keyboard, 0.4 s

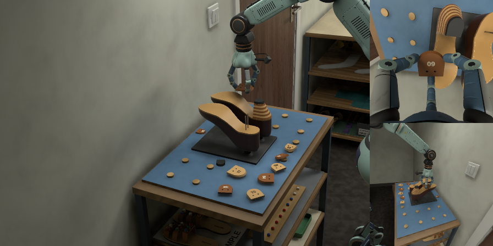R 172 782 1747, 1 100 0, -80 1 -59, 55, tips 0 -36 146, 30 18 146, -30 17 146. Base. Camera 1001, -3 47 88, 100 7 0

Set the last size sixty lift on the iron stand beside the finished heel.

> f1 s113 e4 l1 x15
